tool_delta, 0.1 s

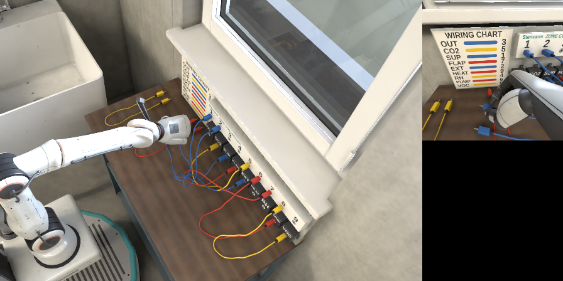R -70 1196 869, -11 82 56, 98 0 20, 0, tips 24 51 175, 23 82 176, 9 62 90, -14 59 80, -31 59 73. Base. Camera 1248, 5 83 55, 100 -7 0

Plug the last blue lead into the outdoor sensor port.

R499503494493500510500t500516495i502483494m500501499r499501499l501500500
